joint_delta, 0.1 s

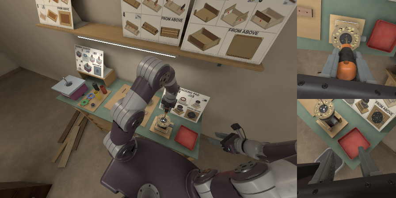R joints 41 13 14 136 63 40 28, 325 -247 376, 33 47 -82, 81 -58 -1, 50. L joints -18 28 12 107 0 33 -165, 424 67 335, 1 0 -100, -5 -100 0, 33. Torso joints 963. Base. Camera 10 30 971, 55 25 -80, 42 -91 0

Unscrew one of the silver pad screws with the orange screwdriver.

L501501501500500498478467 B500500500
